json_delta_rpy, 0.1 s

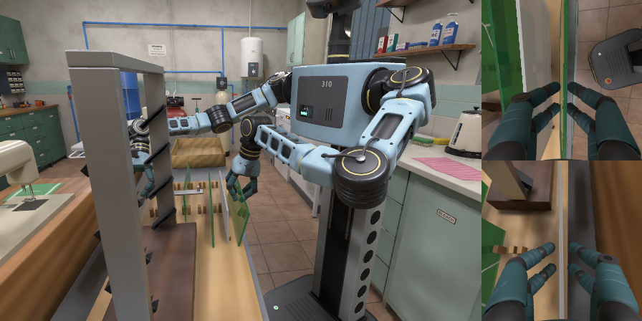R 636 -220 83, 19 54 -82, 94 -33 1, 17, tips 19 -17 131, 19 17 131, -19 17 131, -19 -16 131. L 369 -51 93, 12 -24 -96, -91 35 -21, 9, tips 19 15 131, 19 -9 131, -19 -9 131, -19 12 131. Base. Camera 711 578 431, -46 -83 -31, -87 49 0

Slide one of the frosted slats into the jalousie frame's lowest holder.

{"left": {"grip": 0.04, "thumb": {"thumb_x": 0.0, "thumb_y": -0.6, "thumb_z": -0.9}, "ring": {"ring_x": 0.0, "ring_y": -1.9, "ring_z": -0.4}}}
